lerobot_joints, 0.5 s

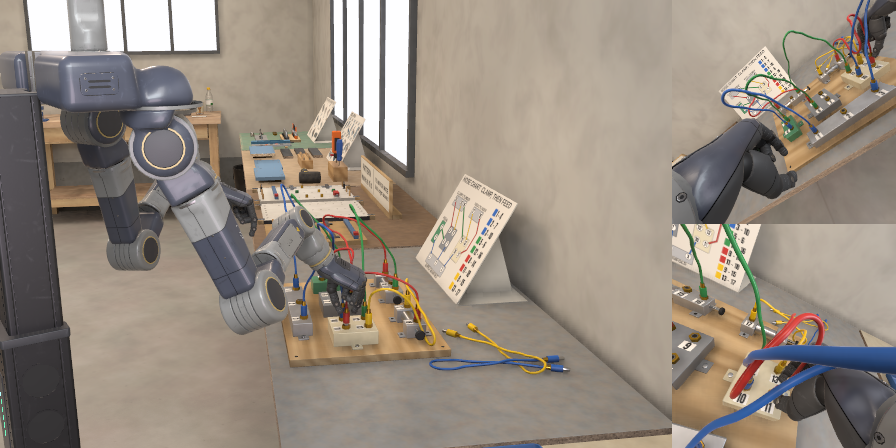R joints 20 28 -65 86 -8 -79 82, 523 -62 949, 10 18 -98, 86 -51 -1, 8, tips 12 31 124, 16 62 126, 7 45 63, -10 43 56, -22 42 51. L joints 22 17 18 102 35 -95 -54, 460 328 1042, 13 -6 -99, -90 42 -14, 14, tips 15 -27 124, 15 -68 126, 7 -44 74, -10 -41 65, -21 -39 59. Torso joints 742. Base. Camera -307 -1340 1524, 52 82 -25, 85 -53 -1
{"right_j1.pos": 20.2, "right_j2.pos": 27.5, "right_j3.pos": -65.5, "right_j4.pos": 86.1, "right_j5.pos": -8.4, "right_j6.pos": -79.1, "right_j7.pos": 82.1, "right_grip.pos": 8, "right_thumb_x.pos": 12.5, "right_thumb_y.pos": 31.0, "right_thumb_z.pos": 124.0, "right_index_x.pos": 16.4, "right_index_y.pos": 62.4, "right_index_z.pos": 125.9, "right_middle_x.pos": 6.6, "right_middle_y.pos": 45.0, "right_middle_z.pos": 63.1, "right_ring_x.pos": -9.9, "right_ring_y.pos": 42.9, "right_ring_z.pos": 55.6, "right_little_x.pos": -22.1, "right_little_y.pos": 42.3, "right_little_z.pos": 50.5, "left_j1.pos": 21.7, "left_j2.pos": 17.2, "left_j3.pos": 18.0, "left_j4.pos": 102.3, "left_j5.pos": 34.9, "left_j6.pos": -95.2, "left_j7.pos": -54.2, "left_grip.pos": 14, "left_thumb_x.pos": 15.2, "left_thumb_y.pos": -27.0, "left_thumb_z.pos": 124.4, "left_index_x.pos": 15.0, "left_index_y.pos": -68.0, "left_index_z.pos": 125.6, "left_middle_x.pos": 6.7, "left_middle_y.pos": -43.7, "left_middle_z.pos": 74.3, "left_ring_x.pos": -9.8, "left_ring_y.pos": -40.6, "left_ring_z.pos": 65.5, "left_little_x.pos": -21.2, "left_little_y.pos": -39.1, "left_little_z.pos": 59.4, "t1.pos": 742.4, "forward.pos": 0.0, "left.pos": 0.0, "turn_left.pos": 0.0}

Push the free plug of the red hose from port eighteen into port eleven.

{"right_j1.pos": 13.7, "right_j2.pos": 33.4, "right_j3.pos": -65.1, "right_j4.pos": 81.8, "right_j5.pos": -5.5, "right_j6.pos": -87.1, "right_j7.pos": 82.2, "right_grip.pos": 0, "right_thumb_x.pos": 14.7, "right_thumb_y.pos": 37.8, "right_thumb_z.pos": 124.0, "right_index_x.pos": 16.4, "right_index_y.pos": 53.2, "right_index_z.pos": 125.1, "right_middle_x.pos": 6.6, "right_middle_y.pos": 44.0, "right_middle_z.pos": 74.1, "right_ring_x.pos": -9.9, "right_ring_y.pos": 39.9, "right_ring_z.pos": 65.6, "right_little_x.pos": -21.1, "right_little_y.pos": 39.3, "right_little_z.pos": 59.5, "left_j1.pos": 21.7, "left_j2.pos": 17.3, "left_j3.pos": 18.1, "left_j4.pos": 102.4, "left_j5.pos": 34.9, "left_j6.pos": -95.4, "left_j7.pos": -54.1, "left_grip.pos": 15, "left_thumb_x.pos": 15.1, "left_thumb_y.pos": -27.1, "left_thumb_z.pos": 124.4, "left_index_x.pos": 14.8, "left_index_y.pos": -68.1, "left_index_z.pos": 125.6, "left_middle_x.pos": 6.7, "left_middle_y.pos": -43.6, "left_middle_z.pos": 74.3, "left_ring_x.pos": -9.8, "left_ring_y.pos": -40.7, "left_ring_z.pos": 65.1, "left_little_x.pos": -21.0, "left_little_y.pos": -39.4, "left_little_z.pos": 59.3, "t1.pos": 741.6, "forward.pos": -0.1, "left.pos": 0.0, "turn_left.pos": 0.0}
